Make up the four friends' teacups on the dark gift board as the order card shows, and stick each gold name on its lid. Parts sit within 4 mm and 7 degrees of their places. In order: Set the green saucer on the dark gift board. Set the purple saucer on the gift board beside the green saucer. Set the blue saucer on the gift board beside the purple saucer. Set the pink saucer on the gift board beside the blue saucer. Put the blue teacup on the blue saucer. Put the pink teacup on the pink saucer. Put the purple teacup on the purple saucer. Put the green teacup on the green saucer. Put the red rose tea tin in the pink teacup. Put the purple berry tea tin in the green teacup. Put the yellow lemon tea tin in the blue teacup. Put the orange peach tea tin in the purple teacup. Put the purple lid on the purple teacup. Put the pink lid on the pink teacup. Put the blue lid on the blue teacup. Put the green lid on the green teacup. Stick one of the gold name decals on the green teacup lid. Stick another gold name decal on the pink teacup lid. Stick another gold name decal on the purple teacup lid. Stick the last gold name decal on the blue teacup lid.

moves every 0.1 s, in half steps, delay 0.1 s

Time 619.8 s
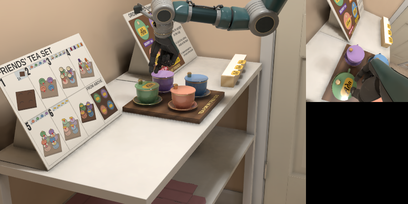C522 R497637651463592484550534579009t515529624i515563625m506544574r491540566l479539559e584594649

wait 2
R501500498501500498500t500495500i499506500
Rt500489500i499512500
R499502497502500496500t501485500i500516500
R497502497504498495500t500483500i500517500
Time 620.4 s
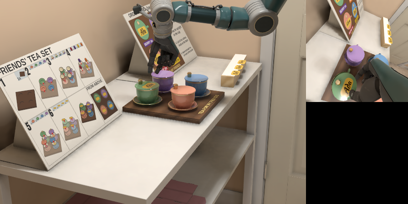C522 R497637651465592484551533580025t515519624i515575625m506544574r491540566l478539559e583593649

R495504496506498492500t500482500i500517500
R493506495505498489500t500482500i500517500
R491508496505500487500t500484500i500515500
R489512495506498485500
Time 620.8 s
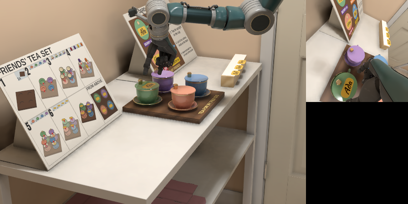C522 R496638651471595487552527581059t515497625i515598626m506544574r491540566l478539559e579592647

R489512495509498484500
R490512494509498482500
R488512493509498482500
R487512495507498483500
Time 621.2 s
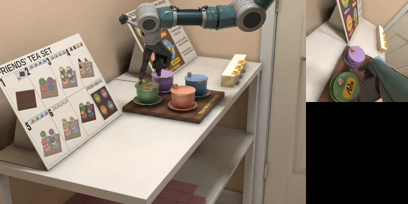C522 R493641650483598492553516583065t515492624i515600625m506544574r491540566l478539559e571588644

R489512495507498483500
R491510496507498483500
R492510494508500486500
R493508495506500490500
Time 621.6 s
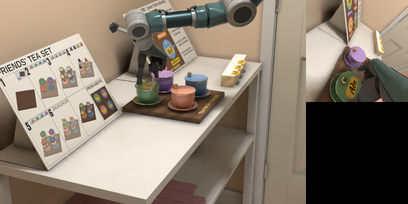C522 R491644650494600497554506584064t515492624i515600625m506544574r491540566l478539559e563583640

R495506496506498492500
R496502498503498493500
R497502497
R500500496501500498500t500498499i500503499
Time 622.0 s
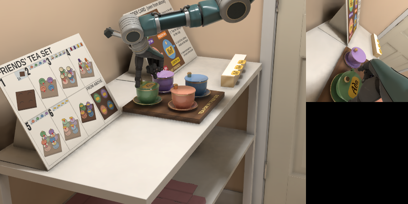C522 R490645650499600499553501585064t515492624i515600625m506544574r491540566l479539559e558579637

hold
hold
R503500499t500499500
hold
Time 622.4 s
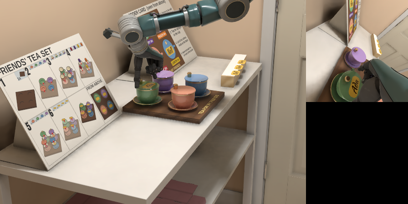C522 R490645650500600500553500585067t515490624i515601625m506544574r491540566l478539559e558579637

R501506498
R502512496e488488502
R503516497e486488503
R503514499e488488502
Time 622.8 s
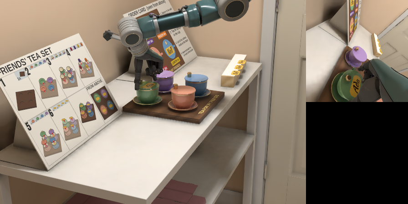C522 R490648650500600500553500585067t515490624i515601625m506544574r491540566l478539559e557578637

R503508499e490494498
hold
hold
Rt500507500i500495500
